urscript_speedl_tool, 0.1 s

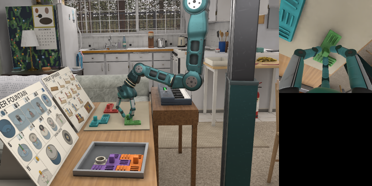R -69 420 1296, 0 100 0, 100 0 3, 29, tips 0 -21 153, 20 11 152, -20 12 152. Base. Camera 1264, -1 23 97, 100 2 0

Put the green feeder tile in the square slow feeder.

speedl(in_tool([0.000, 0.000, 0.000, 0.00, 0.00, 0.00]), a=5)
rq_move(219)
set_thumb([0.000, 0.017, 0.000])
set_index([-0.015, -0.009, 0.000])
set_middle([0.012, -0.007, 0.000])
set_base([0.000, 0.000, 0.00])
